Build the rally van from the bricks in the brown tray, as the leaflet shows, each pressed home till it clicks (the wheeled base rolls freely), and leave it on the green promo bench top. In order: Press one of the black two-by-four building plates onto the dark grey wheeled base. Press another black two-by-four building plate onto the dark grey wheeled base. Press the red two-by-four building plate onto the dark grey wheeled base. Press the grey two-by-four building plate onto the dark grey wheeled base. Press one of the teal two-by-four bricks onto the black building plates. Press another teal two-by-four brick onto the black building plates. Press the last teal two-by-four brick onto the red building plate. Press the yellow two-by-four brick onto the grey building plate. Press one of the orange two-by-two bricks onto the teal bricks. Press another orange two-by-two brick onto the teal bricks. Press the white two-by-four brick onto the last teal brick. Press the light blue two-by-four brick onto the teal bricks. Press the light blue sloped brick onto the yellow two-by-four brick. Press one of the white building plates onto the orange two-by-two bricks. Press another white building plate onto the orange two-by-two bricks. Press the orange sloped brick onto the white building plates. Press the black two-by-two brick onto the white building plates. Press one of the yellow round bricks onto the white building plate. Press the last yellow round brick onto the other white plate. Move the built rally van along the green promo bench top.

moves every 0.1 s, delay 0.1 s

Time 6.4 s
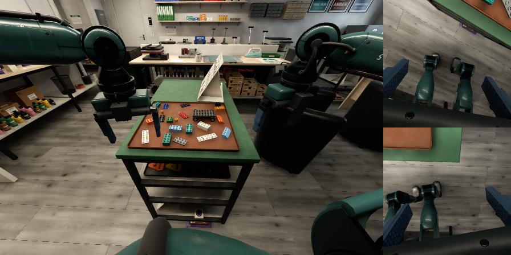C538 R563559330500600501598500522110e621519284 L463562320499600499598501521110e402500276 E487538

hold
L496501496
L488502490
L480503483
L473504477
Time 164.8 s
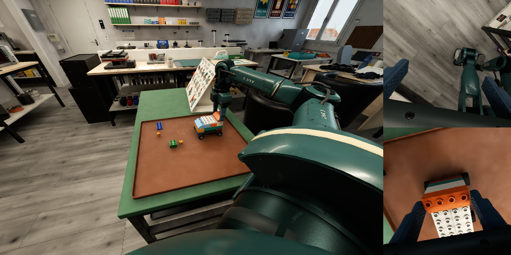C537 R533583388500600500525500403072e586541335 L400571217500600500572500569110e396538145 E456537

R500498499
R500498500
R500494501
R499488500
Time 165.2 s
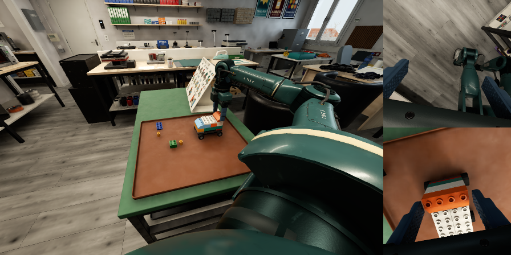C537 R534583388500600500525500403072e586541335 L400571217500600500572500569110e396538145 E456537

R499481500
R500477500
R500480500
R500486500
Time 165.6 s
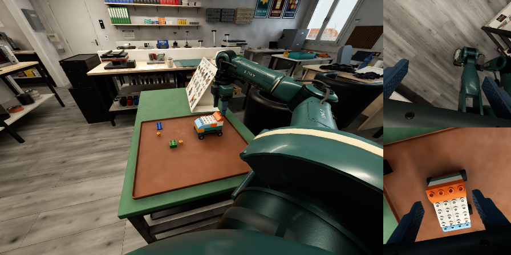C537 R533574388500600500525500403072e585540336 L400571217500600500572500569110e396538145 E456537

R500493501
hold
hold
hold
B498498504
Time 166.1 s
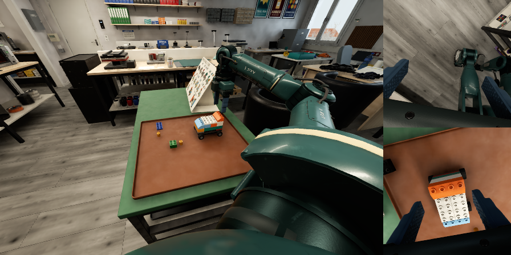C537 R533572388500600500525500403072e584540337 L400571217500600500572500569110e396538145 E456537

B493491517
B486482533
B480475545
B478474547
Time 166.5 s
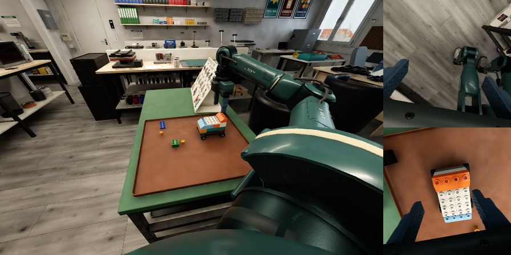C537 R533572388500600500525500403072e585540336 L400571217500600500572500569110e394538147 E456537

B481477541
B488485528
B495494512
hold
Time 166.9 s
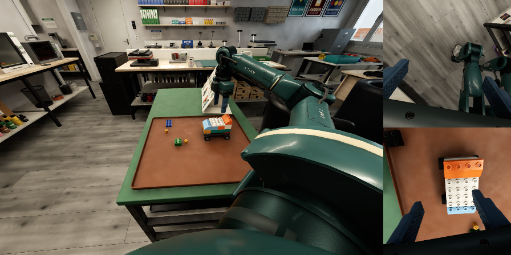C537 R533572388500600500525500403072e584540337 L400571217500600500572500569110e395538145 E456537

hold
hold
hold
hold
R501500501500500500463
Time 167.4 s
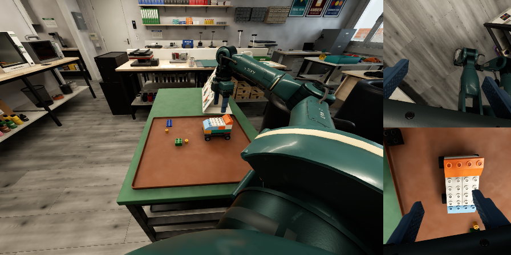C537 R533572388500600500525500403072e584540337 L400571217500600500572500569110e396538145 E456537

R506501506500501500500
R512502512
R519504519500502500500
R526505526500503500500
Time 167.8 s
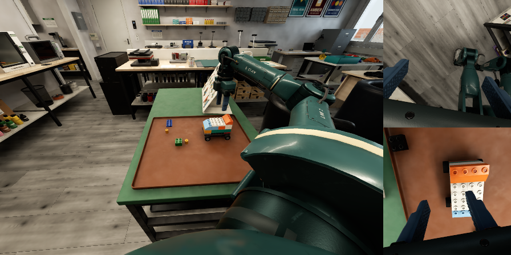C537 R537572392500600500524500403049e584540337 L400571217500600500572500569110e396538145 E456537

R532505532500504500500
R534507535501504500500
R532516533501504499500
R528526528500503499500
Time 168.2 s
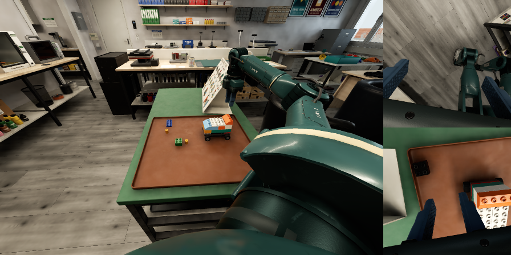C537 R551576405499600500518500402035e582540339 L400571217500600500572500569110e396538145 E456537

R517533517
R507536506
R502530501
R500520500
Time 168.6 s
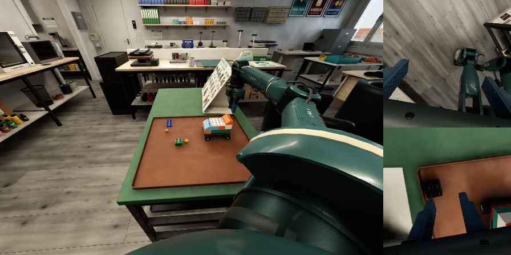C537 R557590411500600499516499401035e579542340 L400571217500600500572500569110e397538145 E456537

R499510500
hold
R500500500
hold
R500500501
R499503504
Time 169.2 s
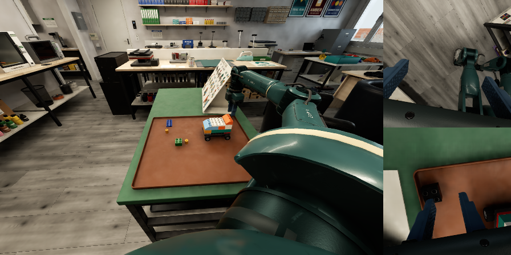C537 R557594411500600500516500401035e580543340 L400571217500600500572500569110e396538145 E456537

R497507508501500500500
R497509512
R498508514
R498507512
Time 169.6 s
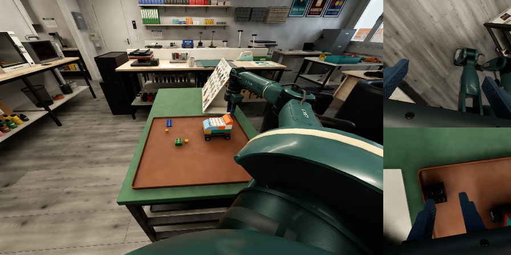C537 R556596414500600500516500401035e577544342 L400571217500600500572500569110e396538145 E456537

R498507508
R499507505
R500507502
R500507501
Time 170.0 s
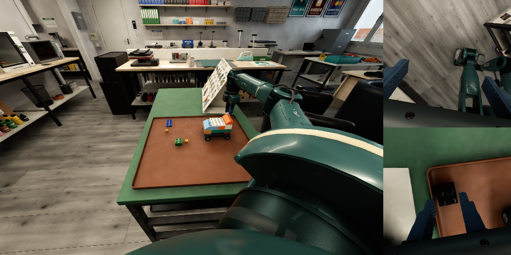C537 R555599418500600500516500401035e571546345 L400571217500600500572500569110e396538145 E456537

R500506500
hold
hold
R501500500
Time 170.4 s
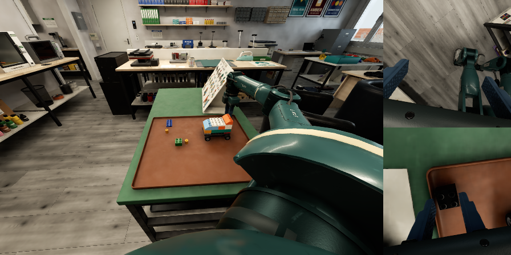C537 R555601418500600500516500401035e571546345 L400571217500600500572500569110e396538145 E456537

R501500500500500500465
R500500500
hold
hold
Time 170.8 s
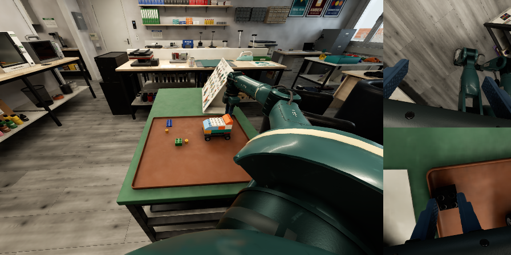C537 R555601418500600500516500401025e571546345 L400571217500600500572500569110e396538145 E456537

hold
hold
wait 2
R501494493
R503487485
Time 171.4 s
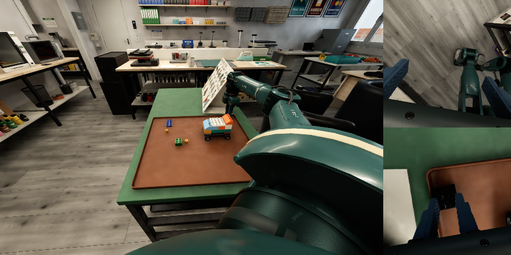C537 R555601418500600500516500401022e571546345 L400571217500600500572500569110e397538145 E456537

R504476479
R503475482500501500500
R501486491
R500497498
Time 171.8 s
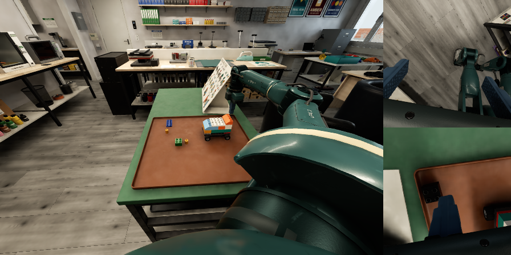C537 R556592411500600501516501401000e581543340 L400571218500600500572500569110e396538145 E456537

R500500500499500501500
R500500500
hold
R500500500500500500540
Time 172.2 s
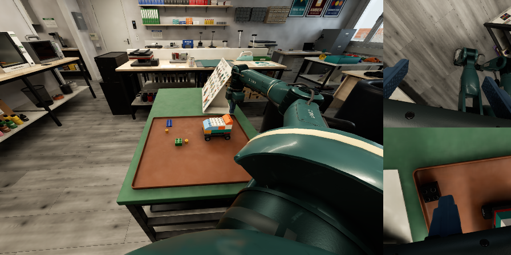C537 R556592411500600500516500401000e581543339 L400571217500600500572500569110e396538145 E456537

R500502503500499500500
R499506507
R498509511500499499500
R498511513500499499500
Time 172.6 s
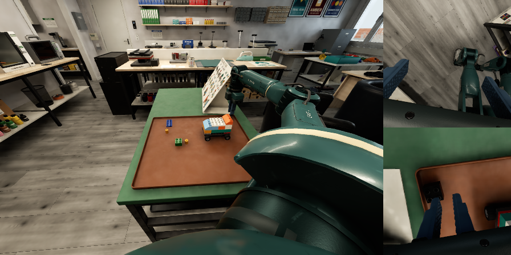C537 R556594412500600500516500401022e579544340 L400571217500600500572500569110e396538145 E456537

R498510512
R498510510
R499510508
R500509505
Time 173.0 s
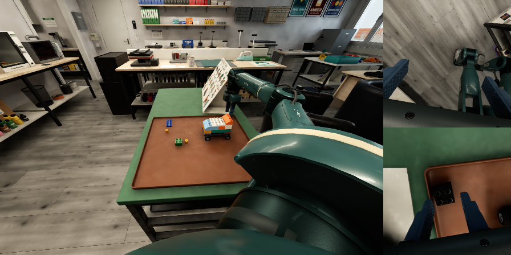C537 R555598417500600500517500401040e573545344 L400571217500600500572500569110e396538145 E456537

R500508502
R500508501
R500508500
R500506500
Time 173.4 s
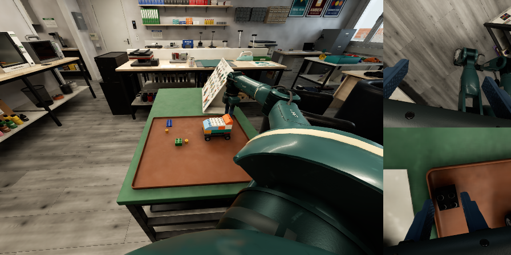C537 R555602418500600500517500401040e571546345 L400571217500600500572500569110e396538145 E456537

hold
hold
R500500500500500500460
hold
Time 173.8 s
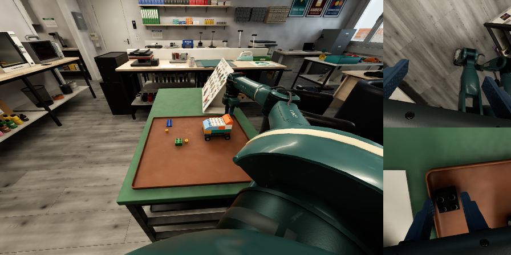C537 R555603418500600500517500401040e571547345 L400571217500600500572500569110e396538145 E456537

hold
hold
hold
hold
R500493498
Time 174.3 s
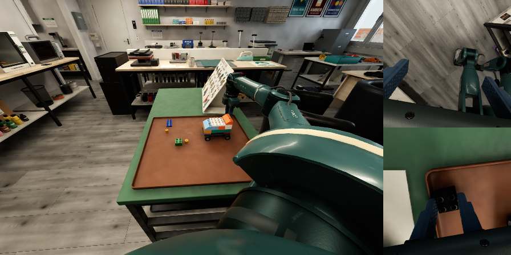C537 R555603418500600500517500401030e571547345 L400571217500600500572500569110e396538145 E456537

R500485495
R502479485
R504475477500501500500
R504464477500503501500
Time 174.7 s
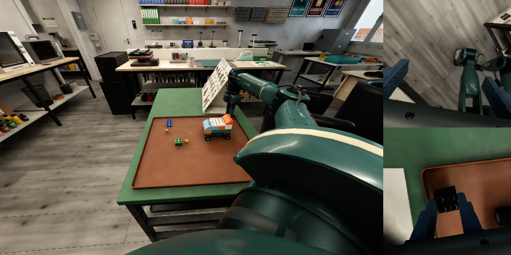C537 R556596414501600500517500401030e575545342 L400571217500600500572500569110e397538145 E456537

R501453481499505501500
R493452480499506500500
R484459475499505500500
R475475466499503500500
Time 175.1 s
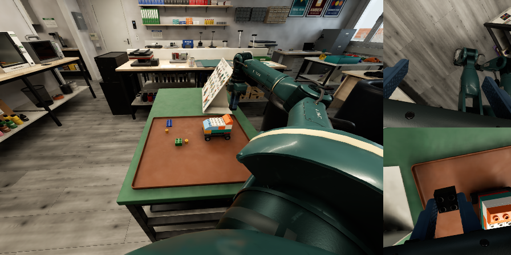C537 R555577405500600501510501401030e583541338 L400571217500600500572500569110e396538145 E456537

R468491459
R466499458
R467501460
R475503470
